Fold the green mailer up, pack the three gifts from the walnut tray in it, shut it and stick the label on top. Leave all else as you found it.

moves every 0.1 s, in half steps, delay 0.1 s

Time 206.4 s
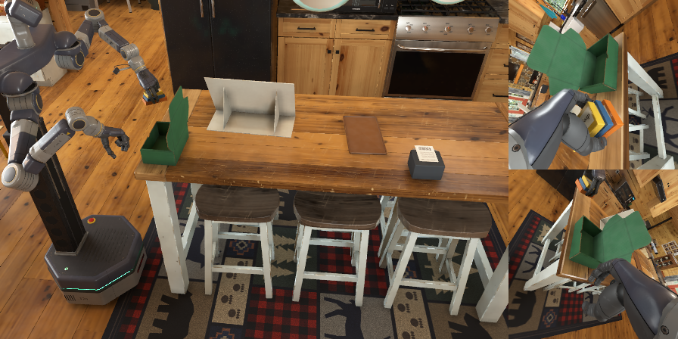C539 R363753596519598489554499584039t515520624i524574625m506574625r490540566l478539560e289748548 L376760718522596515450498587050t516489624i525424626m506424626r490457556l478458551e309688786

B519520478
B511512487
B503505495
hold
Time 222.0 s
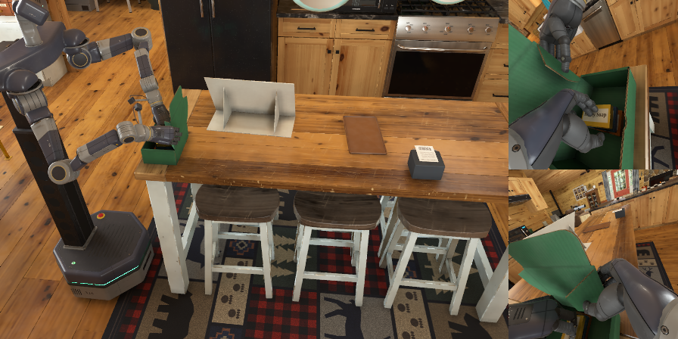C539 R409756635510557581599499488029t514520624i521565625m504565625r488564622l472569609e315766578 L392778659499600502446498584041t515481624i524425626m506425626r490460566l479461559e368703752

R515506508i500495500m500495500r500494500l500495500 Li501496500
R515506508i500495500m500495500r500494499l500495500
R514506506i500494500m500495500r500499499l500494500
R512506505i500494500m500495500l500494500 Li500497500m500499500
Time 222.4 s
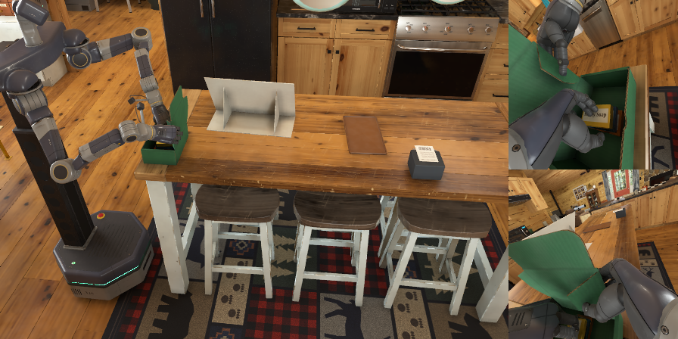C539 R411756636511557581599499488025t514519624i521558626m504558625r487557622l472563609e316765579 L392778659499600502446497584041t515481624i524425625m506426626r490460566l479461559e368703752

R509504504i500494500m500495500l500494500
Ri500499500m500495500l500494500
R507506502t501504500i500498499m500499500l501493500
R505506505t502516498i500493498m500499499l501494500
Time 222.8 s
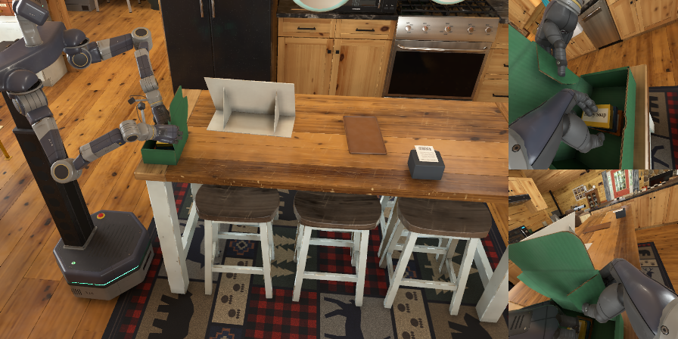C539 R411756636511557581599499487021t514518624i521555626m504554626r487559621l472555610e317765579 L392778659499600502446497584041t515481624i524424625m506425625r490460566l479461559e368703752

R505506503501500502500t503526494i500488495m500496497r500498499 Li500498501
Rt503531491i499484493m500493496r500497499l501497499
R504504501t502521492l501496498
Rt501517495i498485494m501494498
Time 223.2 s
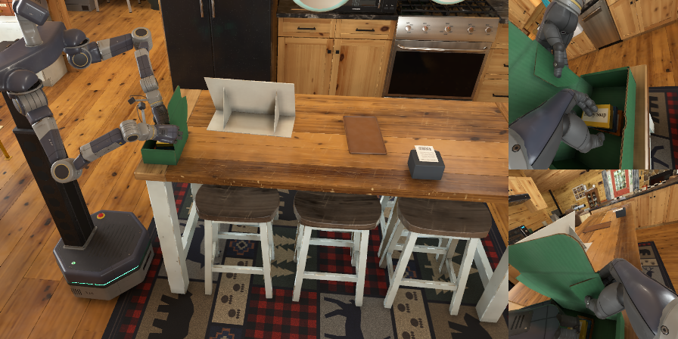C539 R411756637510557581599500487004t515532623i520550624m504552624r487557620l472552609e317765579 L392778659499600502446497584041t515481624i524424625m506425625r490460566l479461559e368703752

R504504499t502518494i499484494m501493498 Li500499501
Rt502520493i498484493r500499500 Lm500499501
Rt502524492i496484493m500492498
Ri498483492m500492497
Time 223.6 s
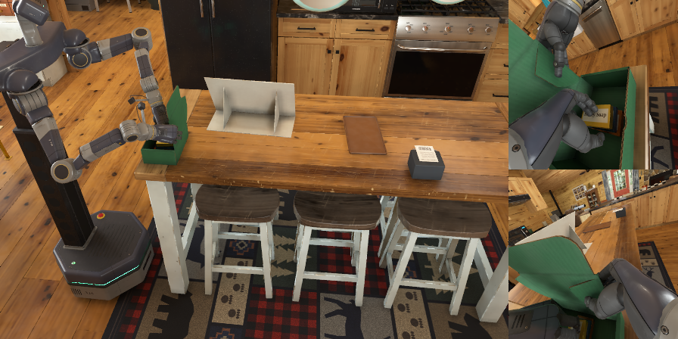C539 R411756637510557581599500487003t515531623i520548625m505550624r487556620l472551609e316765579 L392778659499600502446497584041t515481624i524425626m506425625r490460566l479461559e368703752

Rt501513496i499491496m500496498l501499500
R505506496t500500499i500501500m500501499r500501500l500501500
R505506495t500499499i500502500m500502499r500502500l500502500
R503506489t500498500i500503500m500503500r500504500 Li500499500
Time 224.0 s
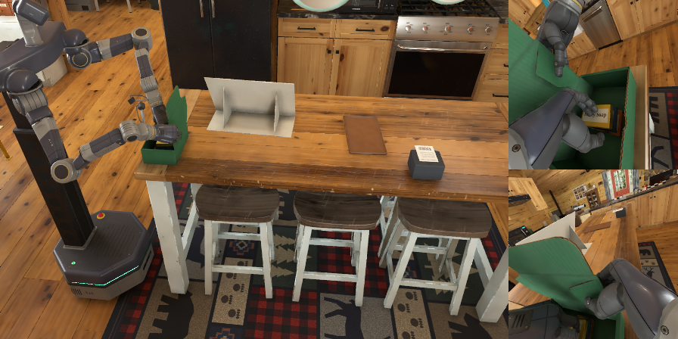C539 R411756637510557581599500488006t515529623i521549625m504551625r487556620l472551609e316765579 L392778659499600502446498584041t515481624i524425626m506425625r490460566l479461559e368703752

R502504485t500497500i500504500m500504500r500505500l500502500
R500504484t500494500i500514501m500513501r500509501l499511500
R499504482t501486500i500523499m500520500r500512501l499520501
R498504480t501481500i500530497m501523499r500516501l499521501 Li500500501
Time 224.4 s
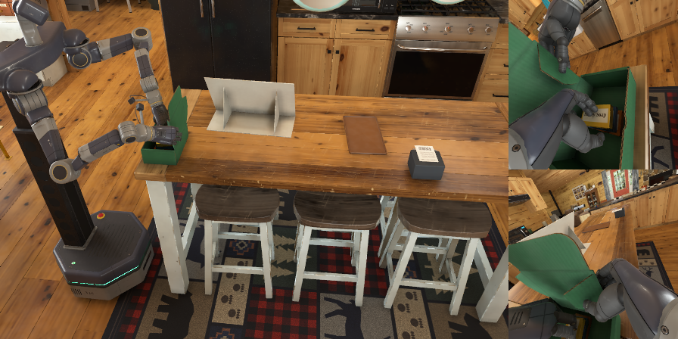C539 R410756633511557581599500487029t515520624i521564626m504564625r487566621l472563609e315766578 L392778659499600502446497584041t515481624i524425625m506426625r490460566l479461559e368703752

R501506481t501483500i500516499m500515500
R503506481t500488499i500504500m500506500r500507500l501510499
R504506476t500494500r500503500e475504492
R505504472t500504501i500497501 Lm500498500
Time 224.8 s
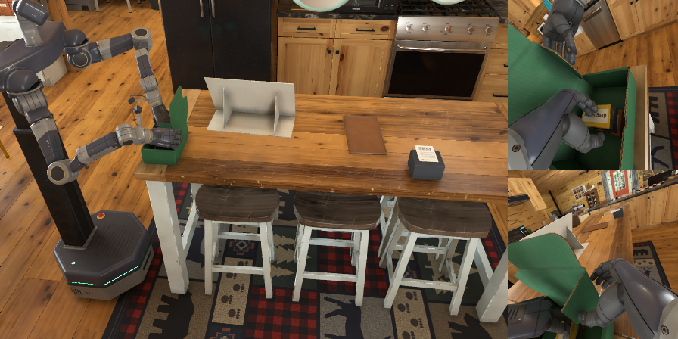C539 R409756629511557581599500487061t515503623i521579625m504578625r487577621l472578609e313766578 L392778659499600502446498584041t515481624i524425626m506426626r490460566l479461559e368703752

R501504452500510500500t500507501
R493504423500528500500t500508500
R484504407500546500500t500507500 Li500499500
R480504404500560500500t500507500
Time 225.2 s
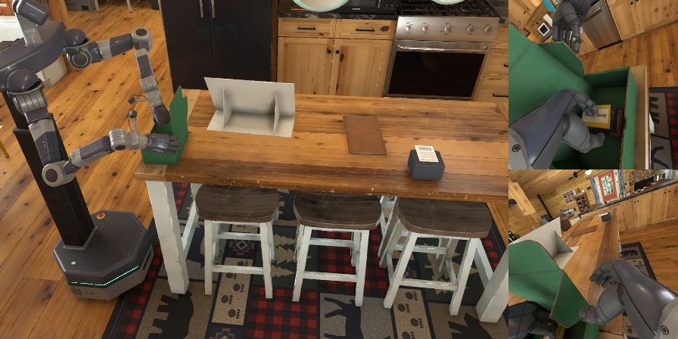C539 R407756614526557578595500468052t515510624i521577625m504578625r487578621l472581609e305769578 L392778659499600502446498584041t515481624i524426626m506424625r490460566l479461559e368703752

R484504428500552500500e435536543
R495504466501526502500e461520525
R504504493
Li501500500
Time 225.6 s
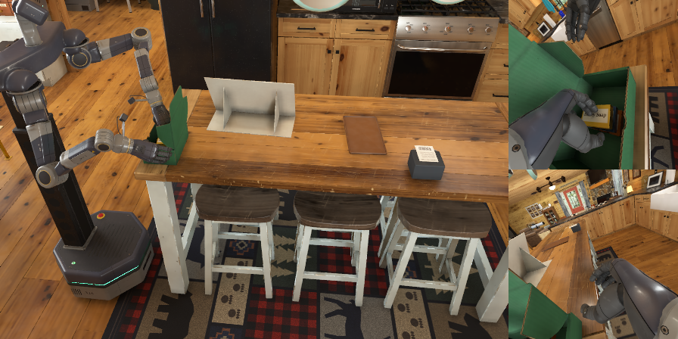C539 R404756604544557569584500446048t515515624i521577625m504578625r487578621l472581609e299773582 L392778659499600502446497584041t515481624i524425625m506424625r490460566l479461559e368703752

Lm501501501
hold
Le494510510
Re483508513 Le491542519
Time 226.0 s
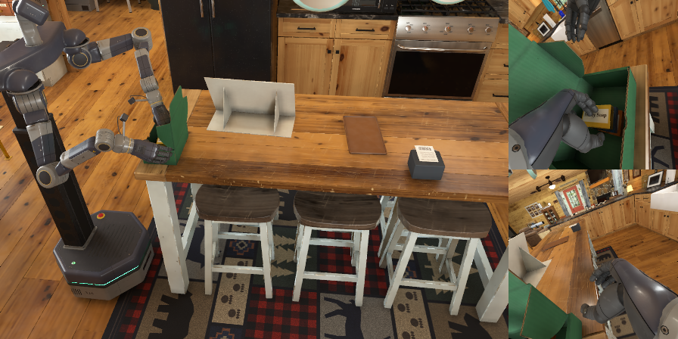C539 R405756604544557569585500447047t515515624i521577625m504578625r487578621l472581609e299773582 L392778659499600503446497584041t515481624i524426625m507425625r490460566l479461559e368703752

R506504500500500500500 Li500499501m500500501e484572523
Le480582518
Li500498501e477584513
L501520504e473584507
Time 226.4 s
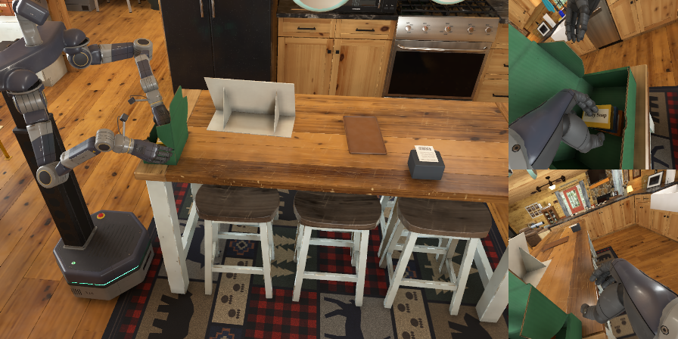C539 R405756604544557569585500447047t515515624i521577625m504578625r487578621l472581609e299773582 L392778659499600502446497584041t515481624i524426625m507425625r490460566l479461559e364722755

Le469588500
Li499498501m500500501e467586495
Li499498500e465582487
Le464578481
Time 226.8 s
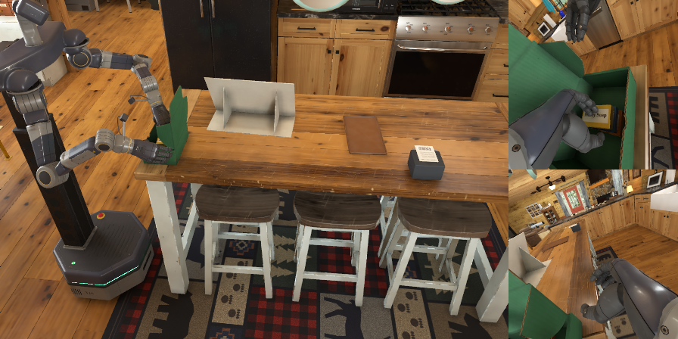C539 R405756604544557569585500447047t515515624i521577625m504578625r487578621l472581609e299773582 L392778659499600502446498584041t515481624i524426626m506425626r490460566l479461559e359740753

L503520503e461576473
Le458574468
Le457568464
Le458564462
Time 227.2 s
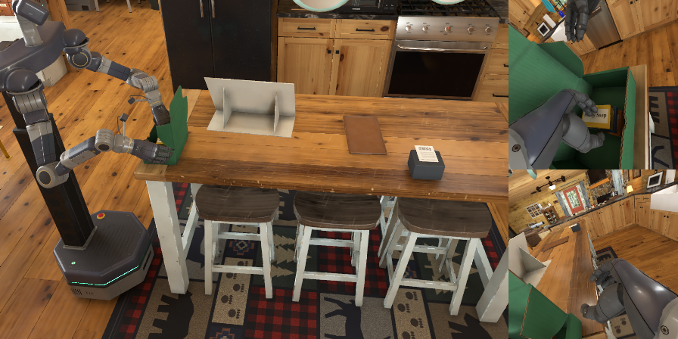C539 R405756604544557569585500447047t515515624i521577625m504578625r487578621l472581609e299773582 L392778659499600502446497584041t515481624i523426625m506425625r490460566l479461559e351755745

L503518503i500498501e457560458
Le456554454
R495502504489488497500 L502512514503502503500t500506500i500491500m500494500e456544469
R472500510466466489500 L501496535498506499500i500490500m500493500
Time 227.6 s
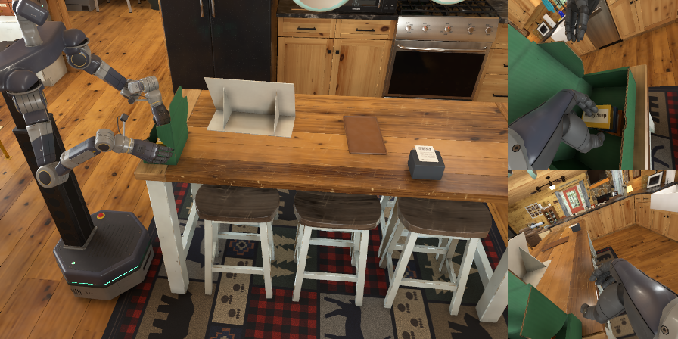C539 R404756604543558569585499448047t515515624i521577625m504578625r487578621l472581609e299773582 L392778659499600502446497584041t515481624i523425626m506425626r490460566l479461559e346763737

R452498515447450481500 L500480552494510493500i500491500m500494500
R445496519440444479500 L499466556492510492500i500499500m500498500
R445496519440442479500 L499462554490512493500i500503500m500501500
R445498517441442481500e470488475 L500464552490512493500
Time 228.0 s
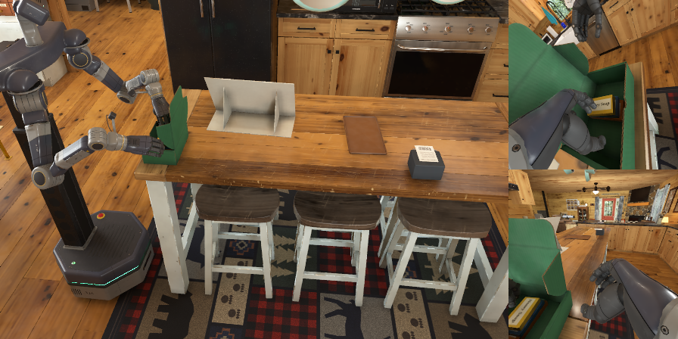C539 R393756606529578556595473487047t515515624i521577625m504578625r487578621l472581609e295772579 L391772670504600497452505588055t515487624i524416626m506418626r490460566l479461559e340767740

R448500521444444484500 L502464553488510493500
R454502529451450487500 L506462559486510494500i500501500
R458502537456454490500 L509458564483510492500
R461500538458456491500 L509458568483510492500
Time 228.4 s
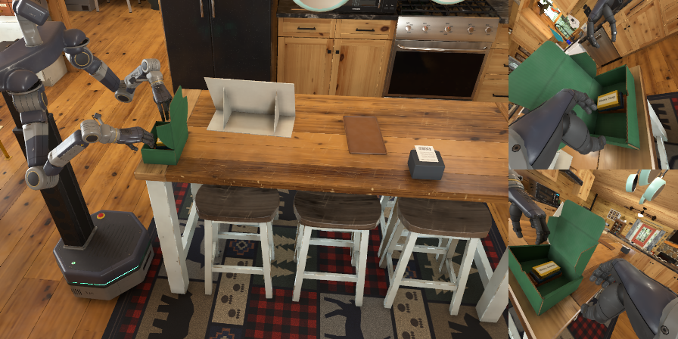C539 R381756611523592531587467536047t515515624i521577625m504578625r487578621l472581609e293768573 L391763682510599486460517590053t515487624i523419626m506419626r490460566l479461559e335768745

R469504552463462496500 L513460569479508493500
R483512580473472507500e539474475 L524464572474506495500
R498520598482482517500e569466479 L538474568466500499500
R513526598485490521500 L549492555462486506500
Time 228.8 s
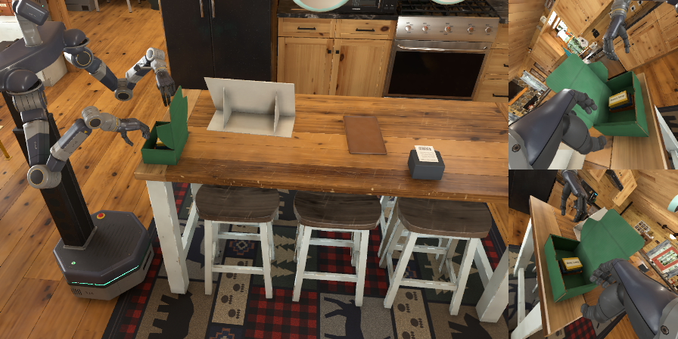C539 R374758627514598511574482565047t515515624i521577625m504578625r487578621l472581609e305760566 L395753698514593465465538586053t515487624i523419626m506419626r490460566l479461559e331768750

R521528581488494518500 L551504540462470513500
R523522554491498513500 L543508528465460516500
R524518533494500508500 L534506519467454515500
R523516525495500505500 L531506516467450515500
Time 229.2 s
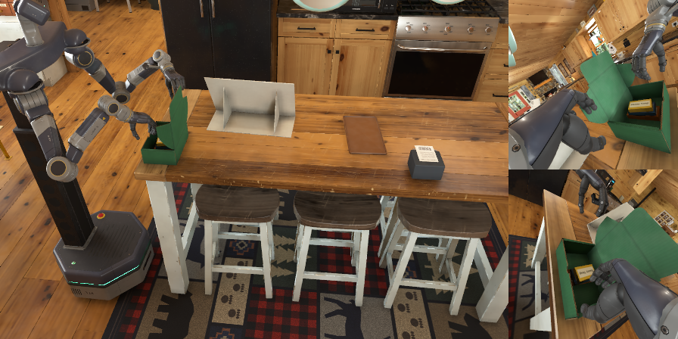C539 R378762640503600503573495568047t515515624i521577625m504578625r487578621l472581609e321755569 L404753704518582445440553560053t515487624i523419626m506419626r490460566l479461559e325772745

R526518526495500505500 L534508518466444518500
R532518524495500504500 L538510516461432523500
R536518523497500503500 L539512514458422526500
R536518523497500505500 L539510512456420527500
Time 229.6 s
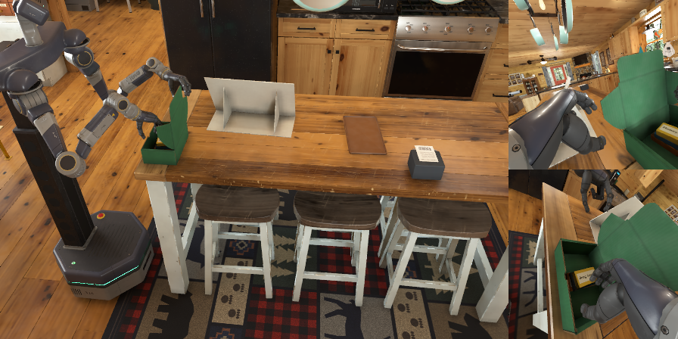C539 R384765646500600499574501568047t515515624i521577625m504578625r487578621l472581609e328752572 L412754708535568436414551507053t515487624i523419626m506419626r490460566l479461559e314779734

R531518521497500505500 L536508509458422526500
R523518514497500503500 L535510507462428527500
R519516507 L535512505466432526500e485504461
R517516508 L535512505466432526500e506502461
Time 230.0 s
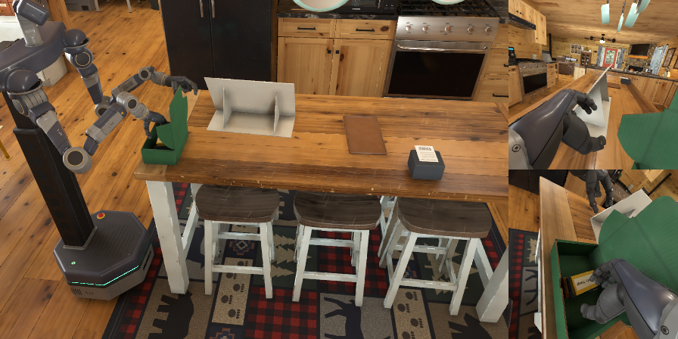C539 R388768649497600497573504568047t515515624i521577625m504578625r487578621l472581609e332751575 L419754710554559441417530454053t515487624i523419626m506419626r490460566l479461559e310780728

R517518508499500502500 L536512502464430527500e529498469
R514522506 L535508505467434524500e544494479
R511530503 L524506504481458514500
R507540502
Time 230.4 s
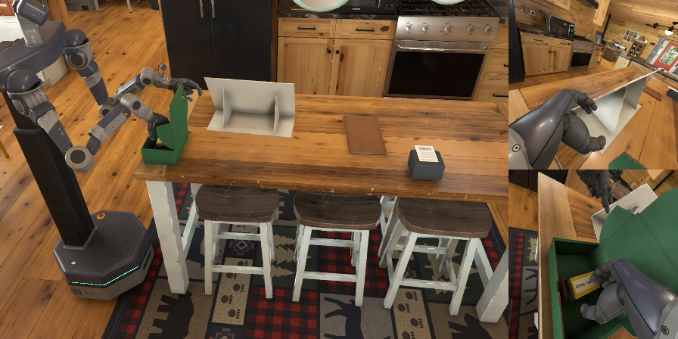C539 R390773650496600496573505568047t515515624i521577625m504578625r487578621l472581609e333752577 L426756712570557457447500415053t515487624i523419626m506419626r490460566l479461559e320779721

R502544501e476518494
R502540499
R502526499 L503502497
Ri500502500
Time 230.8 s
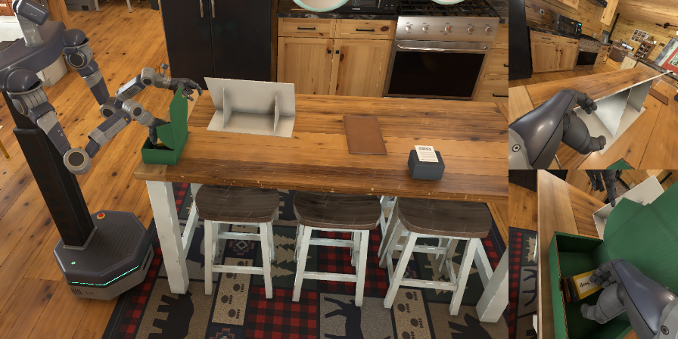C539 R391778651498600498574503567047t515515624i521576625m504578625r487578621l472581609e331754577 L426755712570557457448500415053t515487624i523419626m506419626r490460566l479461559e320778721

Ri500502501m500500501
hold
Ri500503501
R501524498
Ri500504501m500501501 L506504498
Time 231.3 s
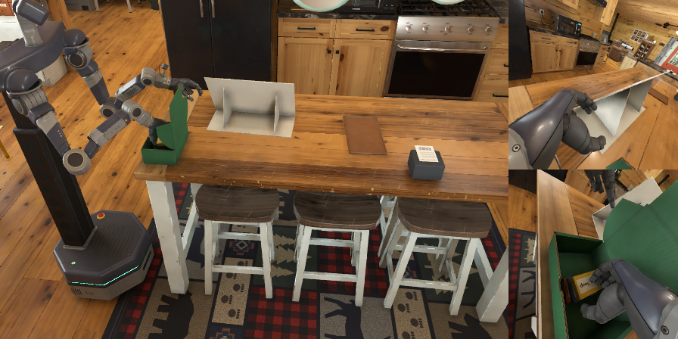C539 R391778651498600499574502568046t515515624i521576625m504577625r487578621l472581609e330754577 L426756712570557457448500415053t515487624i523419626m506419626r490460566l479461559e321779721

L505504496
Ri500505501
Rm500502501
Ri500506501
hold
Lt500501500i500499500
Ri501507501 Lt500507501i500492501m500495500r500500504l500500502
Lt500516501i499483501m499487501r499497529l502504514
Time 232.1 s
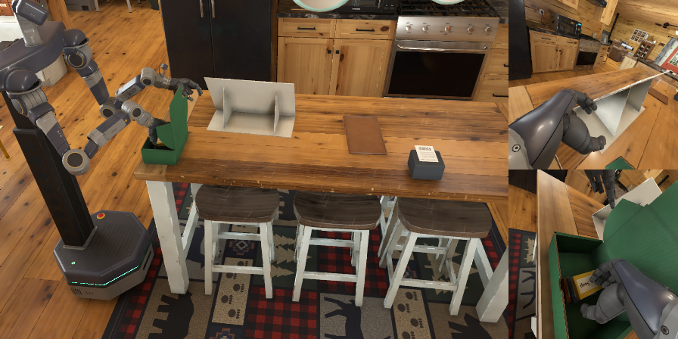C539 R391778651499600499574502568046t515515624i521576625m504577625r487578621l472581609e330754577 L426756712570557457448500415053t515487624i524419626m506419626r490460566l479461559e321779721

Lt500521499i498481499m498479500r497470552l499488540
Ri500508501 Lt501518497i498484497m498480499r495438548l494454546
Lt501510498r497437525l492433526
Rm500502501 Lr501463504l492447502
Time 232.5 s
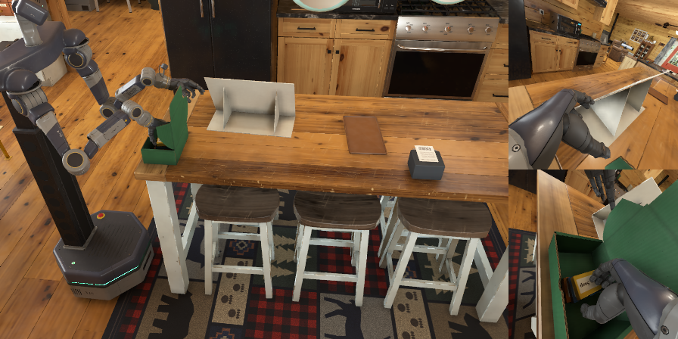C539 R391778651499600499574502568046t515515624i521576625m504578625r487578621l472581609e330754577 L426756712570557457448500415093t515508624i522399625m505400626r487433618l478450601e321779721

Rm500502502 Lr502486498l499477494
Ri500508501 Lm500499500r501496499l500492496
Ri500509501 Lt500499500i500503501m500502500r500500499l501498499
L509506495500504500500t500491501i500515501m500511500r500510500l500506503
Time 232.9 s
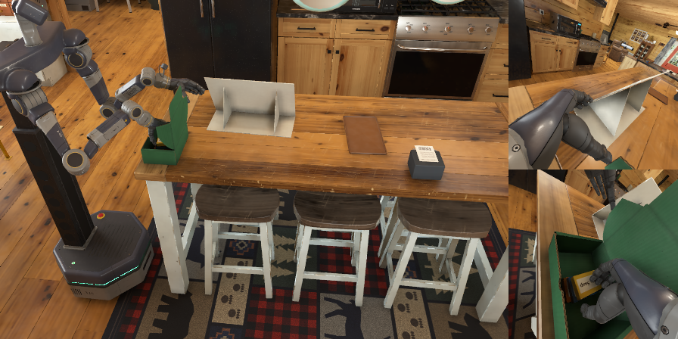C539 R391778651499600499574502568047t515515624i521577625m504578625r487578621l472581609e330754577 L426756712570557457448500415096t515512623i521395624m504394625r488394622l472396603e321779721

L511506489500512500500t500485501i500516501m500513500r500512500l501508504
L510506485499514502500t500485500i500513500m500513500r500512500l501508504
L510504483499512502500t499488500i500512500m500512500r500512500l500506503
L508504477500506500500i500506500m500512500r500512500l500507503
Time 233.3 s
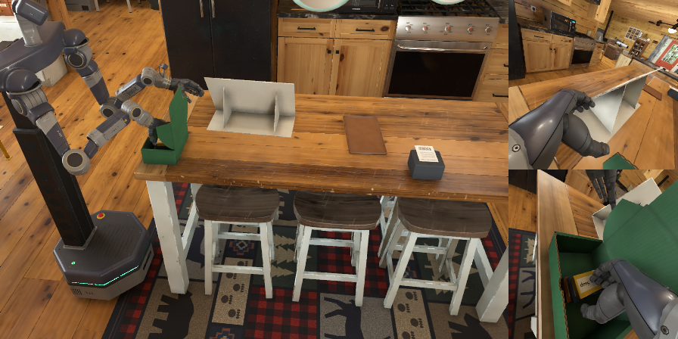C539 R391778651499600499574502568047t515515624i521577625m504578625r487578621l472581609e330754577 L426756709566557452441500419071t516496624i521412625m504409625r488407622l473404607e321778722

Ri501509501 L505506474t500493500i500506500m500505500r500506500l500510502
L501506475t500494500m500505500r500505500l500510501
Rm499501501 L499506475t500499500i500501500m500501500r500503500l500506500
Ri500510501 L487508477t501494500i500506500m500505500
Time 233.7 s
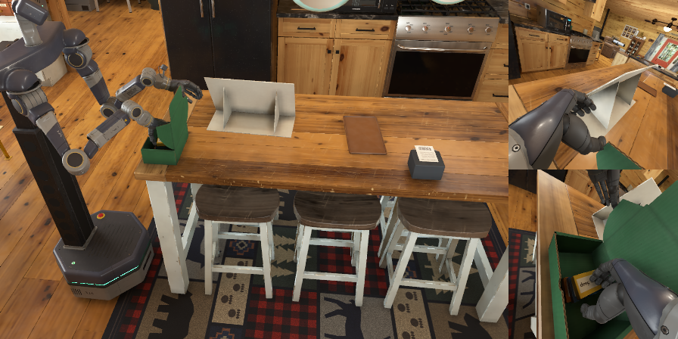C539 R391778651499600499574502568047t515515624i521577626m504578626r487578621l472581609e330754577 L426755705566557451440500420052t515485624i521419625m504417625r488416622l473415609e321778721

L472508481t501505500i500501500m500501500
L465506479500508500500t501509500
Ri501511500 L465506472500518500500t501514501
Rm500501501 L474506468501526502500t501517501
